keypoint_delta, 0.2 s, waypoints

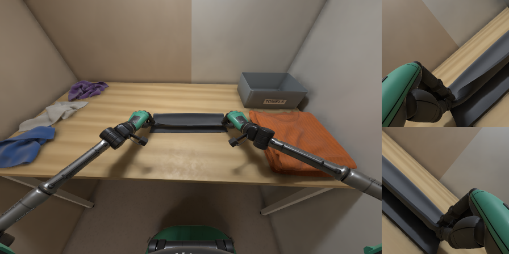R 172 461 450, -19 84 51, -31 -55 78, 0, tips 16 41 125, 21 54 127, 3 47 125, -13 47 122, -28 49 110. L -198 461 454, 17 84 52, -27 55 -79, 0, tips 13 -45 123, 22 -52 126, 4 -49 126, -12 -47 122, -28 -49 109. Base. Head 0 40. Camera 496, 0 73 68, 100 0 0

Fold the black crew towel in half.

R500501499501502496499497503t506545472i497472486m503487492r500500500l500500500 L500501499500499499500499499t508462475i495528485m502513492l500499500 B500500500 E500500
